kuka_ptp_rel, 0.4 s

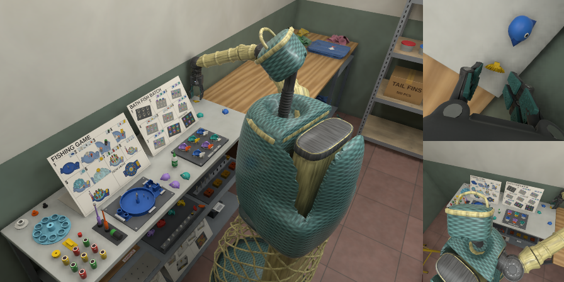R joints 106 30 45 62 -58 -66 76, 951 -340 39, 0 0 -100, 83 55 0, 54. Torso joints 622. Camera -512 903 1137, 57 -55 -61, -67 -74 3

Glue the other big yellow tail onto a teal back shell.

PTP_REL {A1 -1.36, A2 -0.54, A3 -0.58, A4 -0.61, A5 0.27, A6 1.44, A7 -0.19}
